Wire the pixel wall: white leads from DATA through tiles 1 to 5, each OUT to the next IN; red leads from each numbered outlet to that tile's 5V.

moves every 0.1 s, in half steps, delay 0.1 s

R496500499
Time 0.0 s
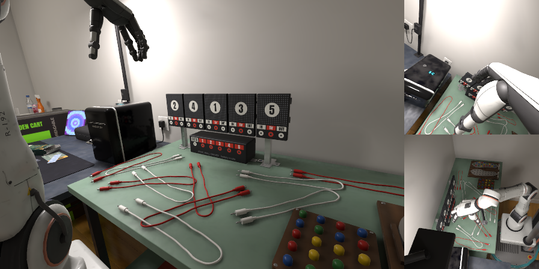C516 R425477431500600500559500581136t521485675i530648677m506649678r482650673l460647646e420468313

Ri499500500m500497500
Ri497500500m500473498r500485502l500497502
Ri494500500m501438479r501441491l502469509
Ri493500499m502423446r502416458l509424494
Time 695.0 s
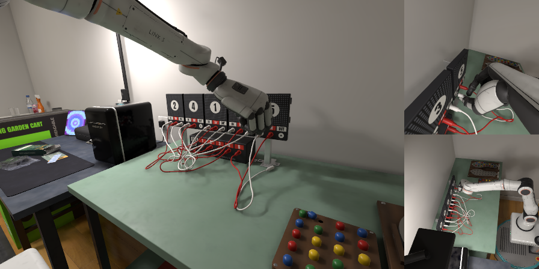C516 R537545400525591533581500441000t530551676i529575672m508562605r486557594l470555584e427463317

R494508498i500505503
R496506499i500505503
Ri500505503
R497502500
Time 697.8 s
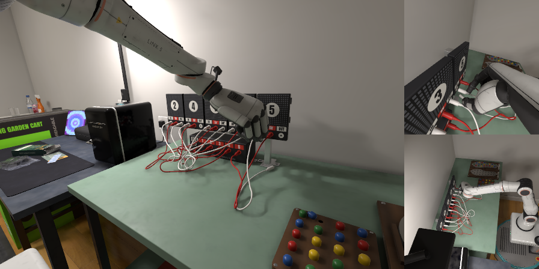C516 R535550401528591532581496441003t529549677i530584678m508562605r486557594l470555584e427463319

Rt501511498i499491499
Ri500491499
Ri500490498
Rt500507498i499488497
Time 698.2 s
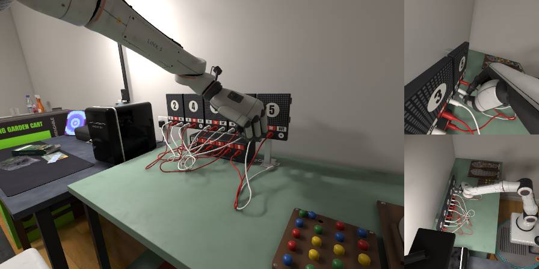C516 R535550401528591532581496441000t530556676i530579678m508562605r486557594l470555584e427463319

Rt500510497i499485495
Rt500514495i498484493
Rt500517494i499487494
Rt500520493i499488495
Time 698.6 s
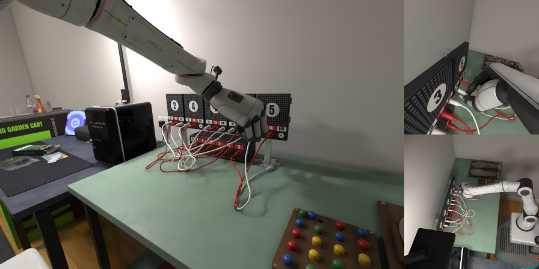C516 R535550400528591532580496441000t530556676i530577678m508562605r486557594l470555584e427463319

Rt501520493i500490495
hold
hold
hold
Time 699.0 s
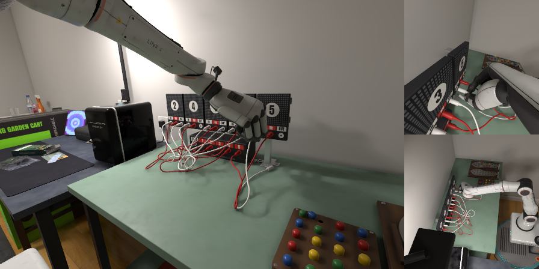C516 R535550401528591532581496441000t530564674i530576677m508562605r486557594l470555584e427463319

hold
R499500502496500502500
R502500504492500504500
R504500505491500506500
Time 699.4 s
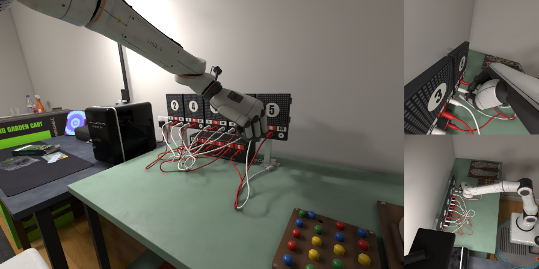C516 R535550401527591531581496441000t530565674i530576677m508562605r486557594l470555584e427464319

R504498505491498506500
R502500504495498504500
hold
hold
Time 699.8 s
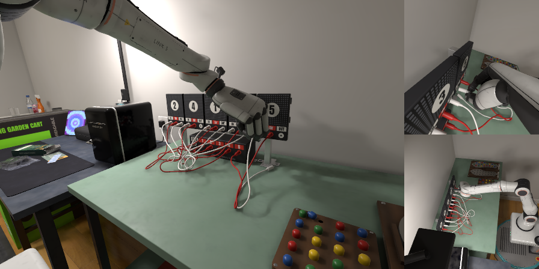C516 R536550401523594526581496441000t528567674i530575676m508562605r486557594l470555584e429465322

hold
R498500503
R499504504
hold
R501502506
R499500504t503493502i499497499
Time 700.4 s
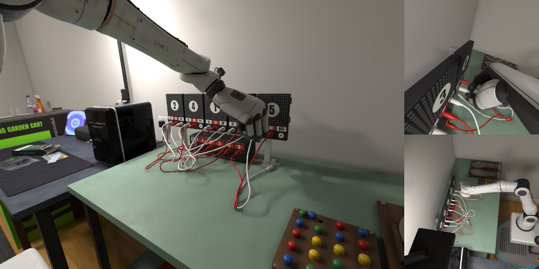C516 R536551401523594526581496441000t527567673i531576677m508562605r486557594l470555584e429465322

R499500504
Ri499497499
R499502502i499496499
Ri499492498
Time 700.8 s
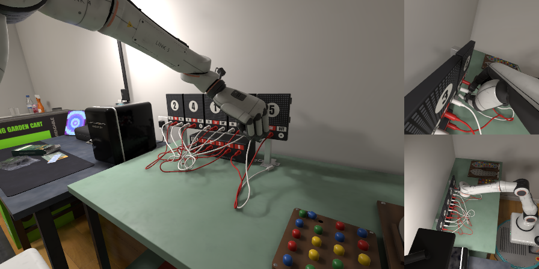C516 R536551402523594526581496441000t529560676i530577677m508562605r486557594l470555584e430466323

hold
Ri500495498
Ri500497498
Rt502505498
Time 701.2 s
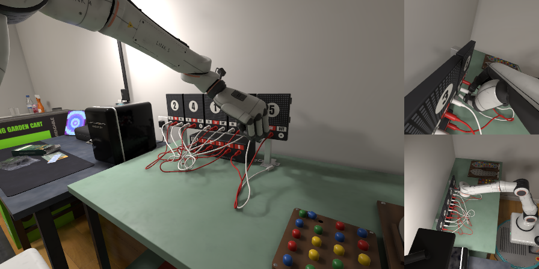C516 R537551402523594526581496441000t529558676i529576678m508562605r486557594l470555584e430466323

Ri500497499
hold
hold
hold
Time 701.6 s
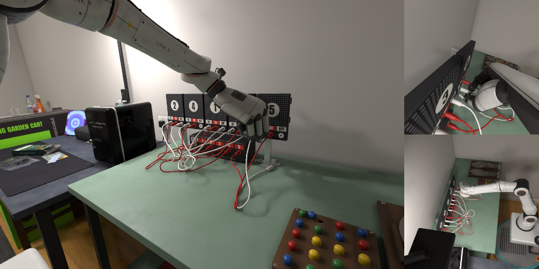C516 R537551402523594526581496441000t529560675i530577678m508562605r486557594l470555584e430466323

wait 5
R499500502497500500500
R500500503495500504500
R502500504495500504500
R500500503495500504500
hold
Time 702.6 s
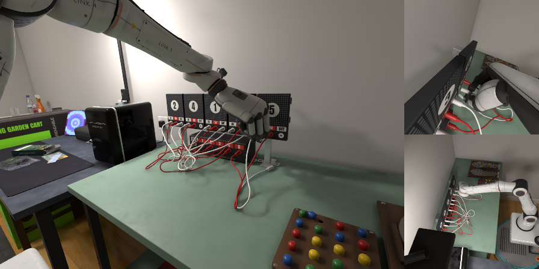C516 R537551402521595523581496441000t529560675i530577678m508562605r486557594l470555584e431467324

hold
hold
R495500497
R493498495
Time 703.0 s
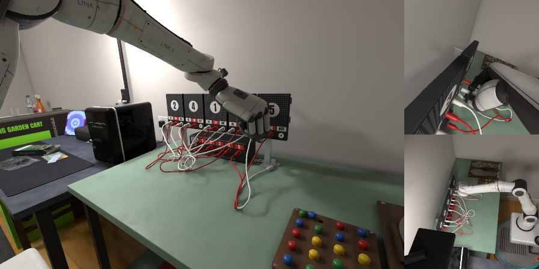C516 R537551402520595522581496442000t529560675i530577678m508562605r486557594l470555584e432467325

R492496494
R492496494
R493494495
R496492499
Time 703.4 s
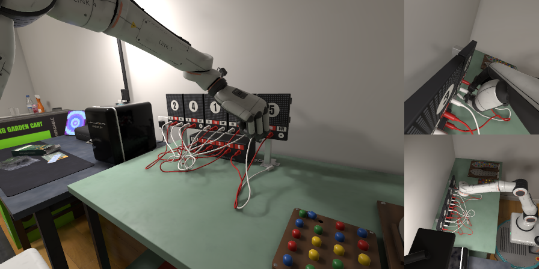C516 R536551401520595522581496442000t529560675i530577678m508562605r486557594l470555584e431466324

hold
R499498502
R499500502
hold
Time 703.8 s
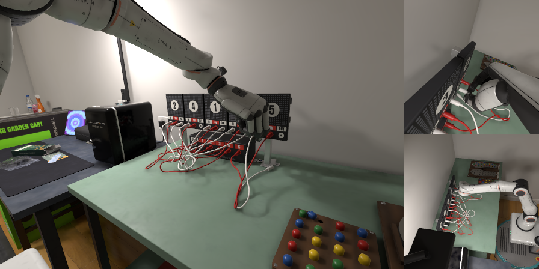C516 R536550401520595522581496442000t529560675i530577678m508562605r486557594l470555584e431466324

Ri500496498
Ri499493497
Ri499491496
Ri499489495
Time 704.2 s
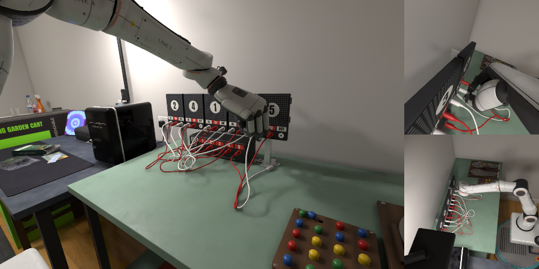C516 R536550401520595522581496442000t529560675i530576677m508562605r486557594l470555584e431466324

Ri500493498
Rt501504499
Rt502507498
Rt502509497i500495499
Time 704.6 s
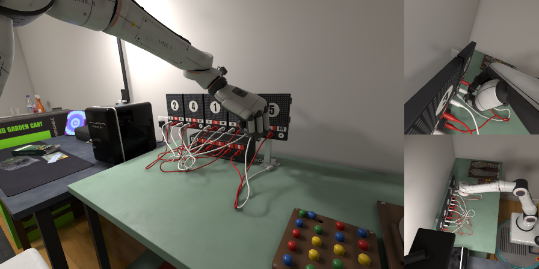C516 R536550401520595522581496441000t530560675i530574676m508562605r486557594l470555584e431466324

R498498503t503511496
R499498504t503512496
R501498506t502512495i499494497
R503498507
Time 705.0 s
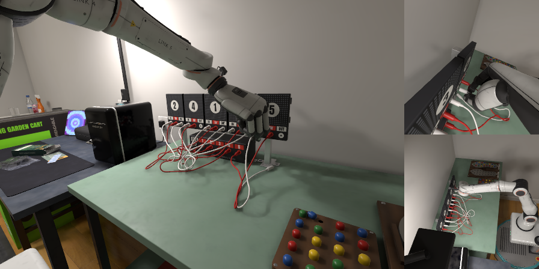C516 R536550401520596522581496441000t530562675i530574677m508562605r486557594l470555584e431466324

R503498507
R503498507
hold
Rt502499501i500499500
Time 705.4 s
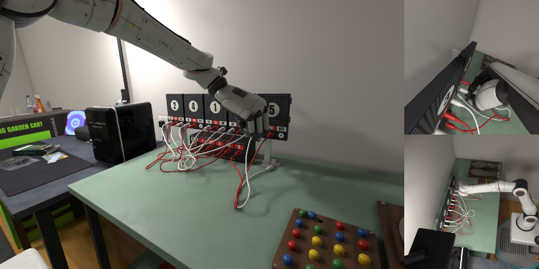C516 R536550401520596522581496441000t529564674i529575677m508562605r486557594l470555584e431467324

Rt504498501i501498499
Rt506498501
Rt507500499i502496498
R501496506t506503498i501495498
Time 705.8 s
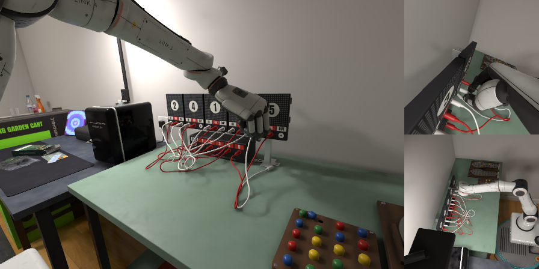C516 R537550401520596522581496441000t531560676i530575676m508562605r486557594l470555584e431467325

R501496506t504506497i500494498
R501496508499500502500
R503496510497500500500
R503496510497498500500
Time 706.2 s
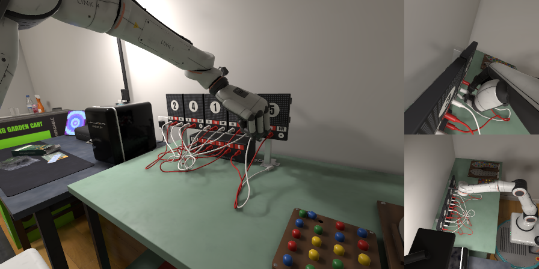C516 R537550402520596521581497441000t533559675i531576677m508562605r486557594l470555584e432467325

R501496506497498500500
hold
R499496504
hold
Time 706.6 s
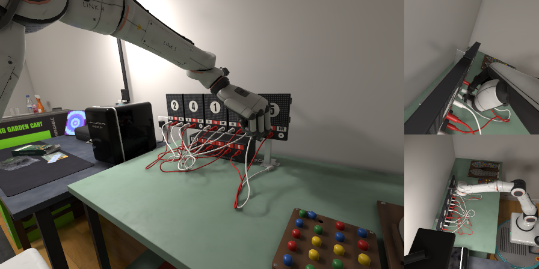C516 R538550402519596519581496442000t533559675i531576677m508562605r486557594l470555584e433468326

hold
Rt499491502i498497499
Rt499479502i497495498
Rt499476502i497492497
Rt500491501i498490496
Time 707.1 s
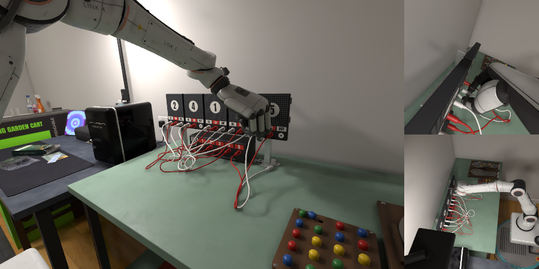C516 R538550403519596519581496442000t532549676i529576677m508562605r486557594l470555584e433468327

Rt501494502i500489496
Rt502497503i501491496
Rt504498502i502492496
Rt504499502
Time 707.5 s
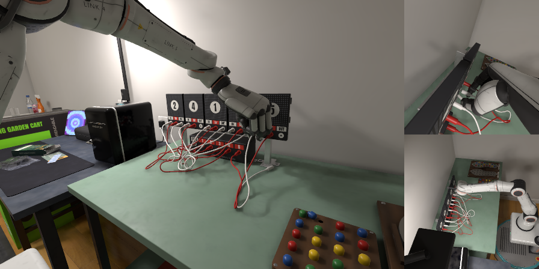C516 R538550402519596520581496442000t532546677i528573676m508562605r486557594l470555584e433468326

Rt504501500i501493496
Rt503501499i501493497
Rt501501497i500493498
Rt497500496i498493499
Rt494499496
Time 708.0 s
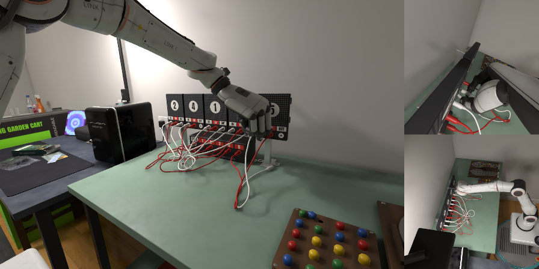C516 R538550402519596519581496441000t536549677i532574676m508562605r486557594l470555584e433468327

R496494502501500498500t496499500i497492498
R497494500502500497500t499499502i497491496
R497492498502500494500t501500503
R497492498503498492500i499496497
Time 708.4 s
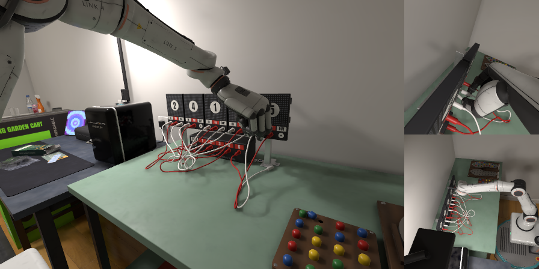C516 R538550402520596520581496441000t531548675i529574677m508562605r486557594l470555584e433468326

R495490497503498492500t501500501i501498498
R496488495502500494500i503499498
R497492498502500497500i503497498
R497498500501500498500i502495498
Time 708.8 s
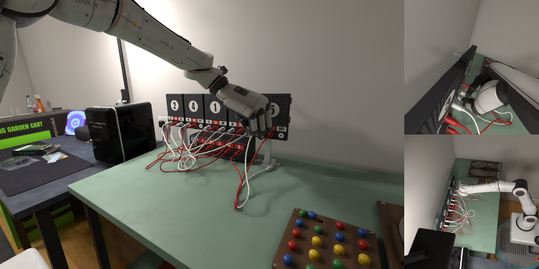C516 R539548402524595522581493442000t532548677i529576676m508562605r486557594l470555584e431466324

Rt501501500i501492498
Rt501502499i499490498
Rt502503499
Rt502504498i497490497
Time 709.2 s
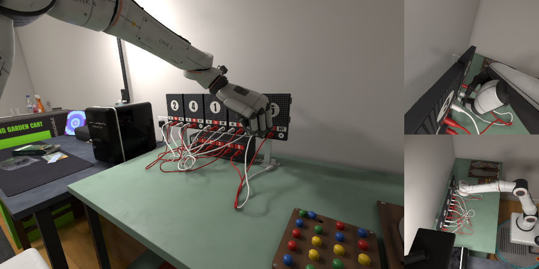C516 R539548401524594522581493442000t533547677i532575676m508562605r486557594l470555584e431466324

R496498502t502505498i497490496
R497496500t501507498
R498496499t501508498i498492496
R498496499
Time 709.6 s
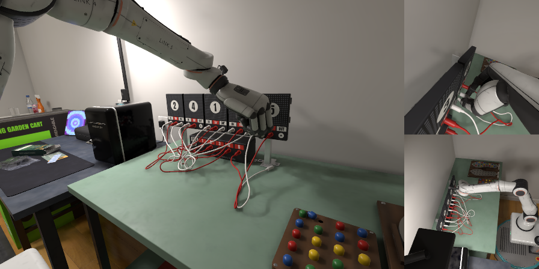C516 R539548401524594522581493442000t533546677i529573677m508562605r486557594l470555584e431466324

hold
hold
Rt497511499i502496497
Rt497524496
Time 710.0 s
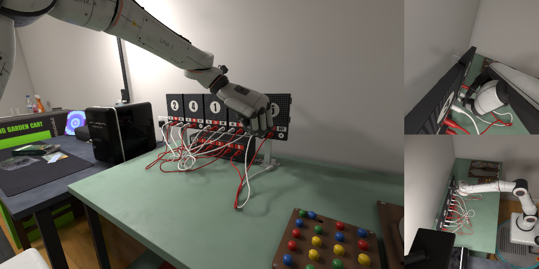C516 R539548402524594522581493442000t532546677i528573676m508562605r486557594l470555584e431466324

Rt498523496
Rt500520495i500492497
Rt504515496i499488495
Rt506514496i499487495
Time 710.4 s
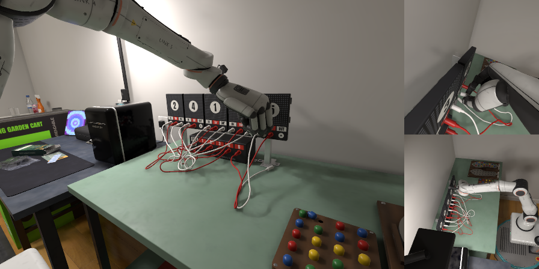C516 R539547402524594522581493442000t530552678i531579677m508562605r486557594l470555584e431466324

Rt508514496
hold
hold
hold
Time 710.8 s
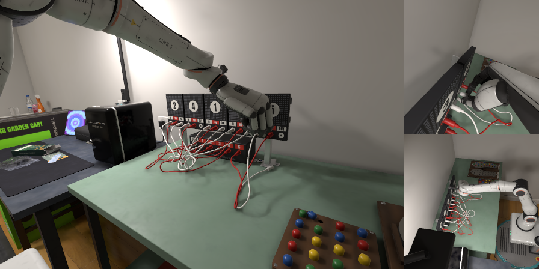C516 R539548401524594522581493442000t532551678i531578677m508562605r486557594l470555584e431466324

hold
R499498502
R498500503
R497500505
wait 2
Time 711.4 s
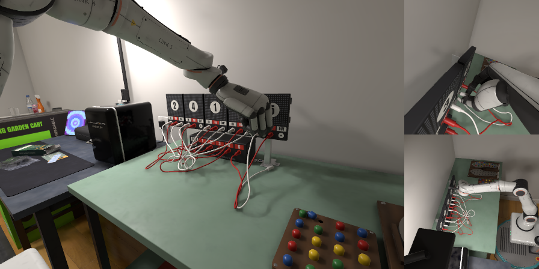C516 R539548401524594522581493442000t532552678i531578677m508562605r486557594l470555584e431466324

hold
R496500502
R495500504
R494500505
hold
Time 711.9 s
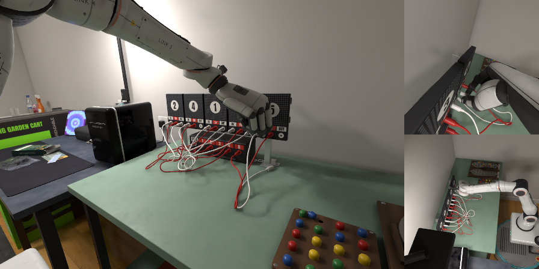C516 R539548402524594522581493442000t533552678i531578677m508562605r486557594l470555584e431466324

R495498504
hold
hold
R495500504
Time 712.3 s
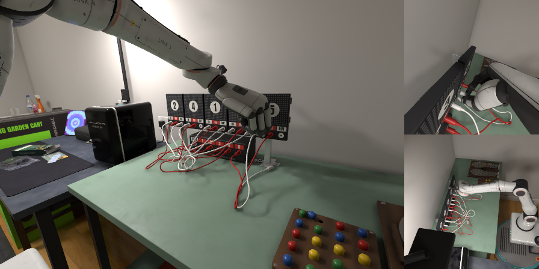C516 R538548402524594522581493442000t533553678i531579677m508562605r486557594l470555584e431466324

R494500505
R494500505
hold
R497500505
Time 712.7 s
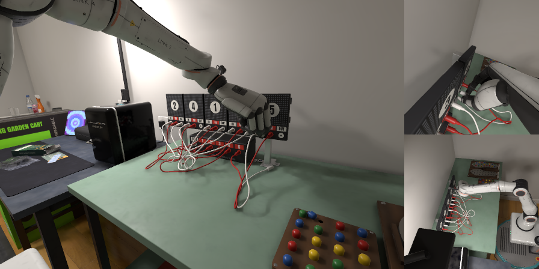C516 R538548402524594522581493441000t534553678i531579677m508562605r486557594l470555584e430466324

R498500506
R500500507
R501500508
hold
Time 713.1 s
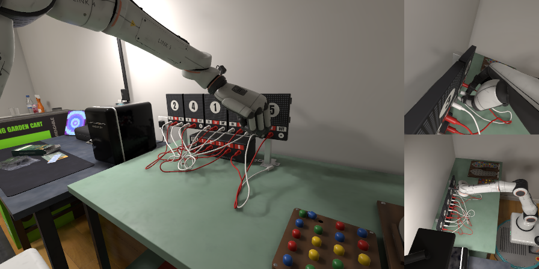C516 R538548402524594522581493441000t534553678i531579677m508562605r486557594l470555584e431466324

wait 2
R500500510
hold
R502498511
R502498511
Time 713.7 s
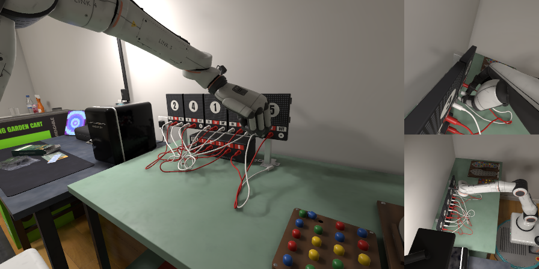C516 R538548402524595522581493441000t534553678i531579677m508562605r486557594l470555584e431467325

R502498514t502513496
Rt501513496
Rt501513496
R500498510
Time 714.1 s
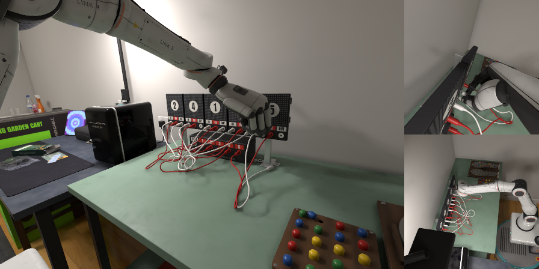C516 R539548403524595522581493441000t532553678i531579677m508562605r486557594l470555584e431467326

Rt503513496
hold
hold
R498500506
R497500505
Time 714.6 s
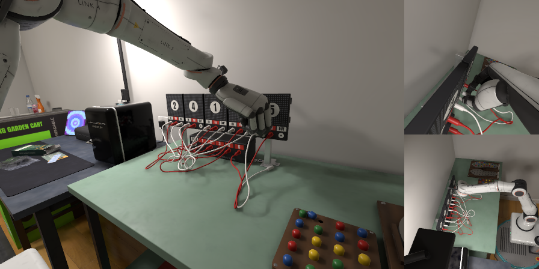C516 R539548403524595522580493441000t531554678i531579677m508562605r486557594l470555584e432467326

R497500505
hold
hold
Rt502532485i498485494
Rt503534484
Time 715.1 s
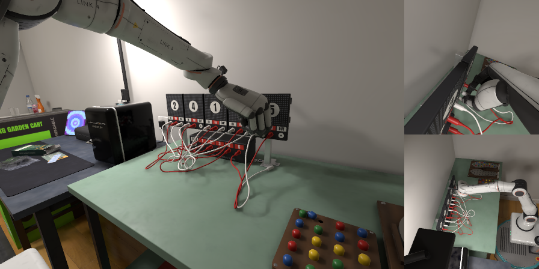C516 R539548403524594522581493441000t532554678i531579677m508562605r486557594l470555584e431467325

Rt504532484i498484493
Rt506528486i499481492
Rt507525488i499479492
Rt508525488
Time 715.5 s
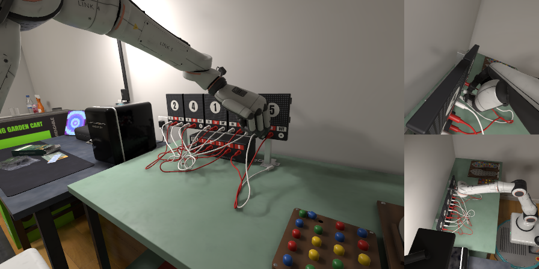C516 R538549404524595522581493442000t531560675i530582678m508562605r486557594l470555584e431467326

Rt508525488
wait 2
R500496503
R500498503
R498498503
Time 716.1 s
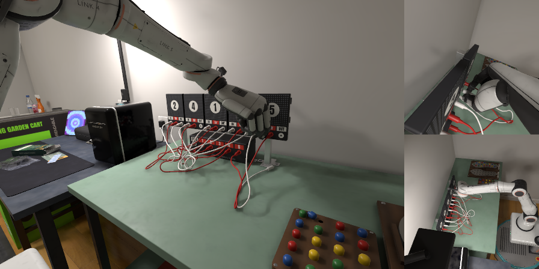C516 R538549404524595522581493442000t533559675i532581678m508562605r486557594l470555584e431467326

R498500503
hold
hold
hold
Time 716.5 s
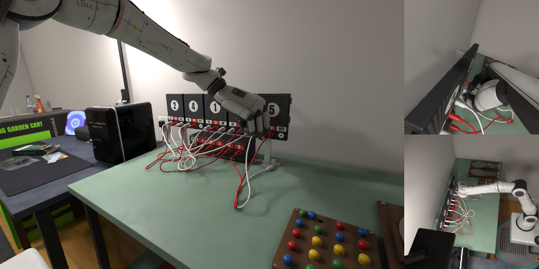C516 R538550404524595522581493442000t534561674i532582678m508562605r486557594l470555584e431467326

Rt496489502i496498500
Rt494484502
Rt493479502i496497500
Rt497491501i498496499
Rt501498501i501495498
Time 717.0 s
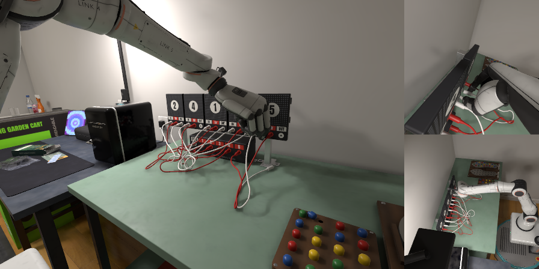C516 R538549404524594522581493441000t530551675i528582679m508562605r486557594l470555584e431467326

Rt505504501i503496498
Rt506503501i504498498
Rt505502501i503498498
Ri503497498
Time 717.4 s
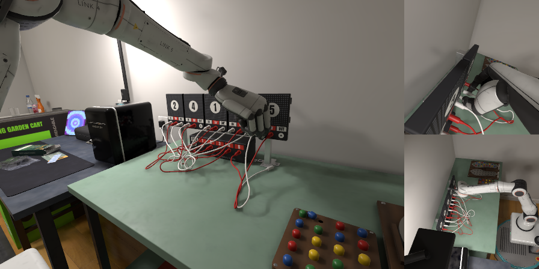C516 R538549404524594522581493441000t533552676i530581678m508562605r486557594l470555584e431467326

Ri501496499
Ri499495500
Ri496492499
Ri496491499
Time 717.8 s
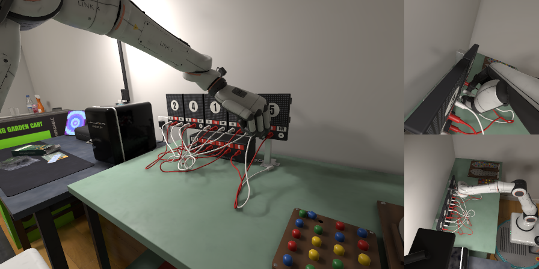C516 R538549404524594522581493441000t535553676i532582678m508562605r486557594l470555584e431467326

Ri496491498
R496502499
R496502495i499495497
Ri502502499
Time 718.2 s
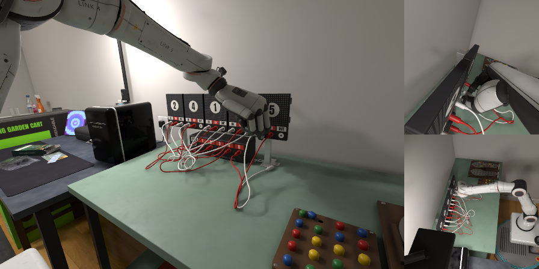C516 R538549404524594522581493441000t535553676i528579679m508562605r486557594l470555584e431467326

Rt499501500i504508501
Ri505508500
Rt500501500i505505500
Rt501500500i501499500
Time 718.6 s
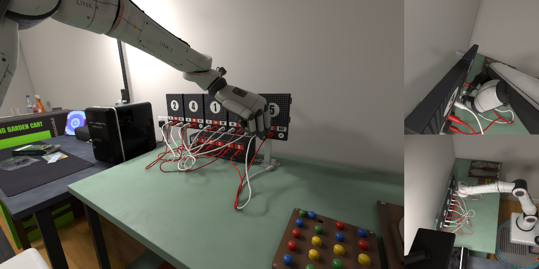C516 R538549404524594522581493442000t535553676i531585679m508562605r486557594l470555584e431467325

Ri498493500
Rt501500500i496492499
Ri496491499
Rt498502500i496490498
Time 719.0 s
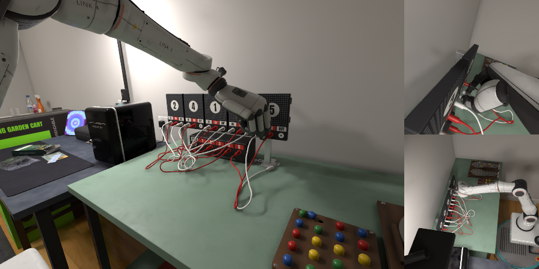C516 R538549404524594522581493442000t535553676i531582679m508562605r486557594l470555584e431467325

Rt495503500
Rt492504500i500492497
Rt491504500i503499499
Rt492505499i504506500
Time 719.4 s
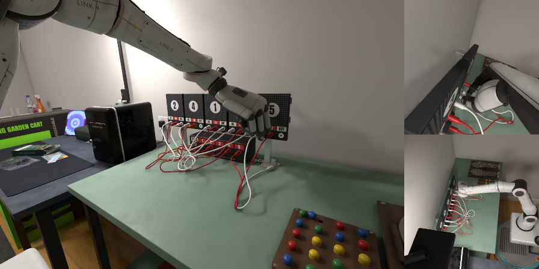C516 R538549403524594522581493442000t533552677i526578679m508562605r486557594l470555584e431467325

Rt495504499i504509501
hold
Rt505500500i499496499
Ri497491498
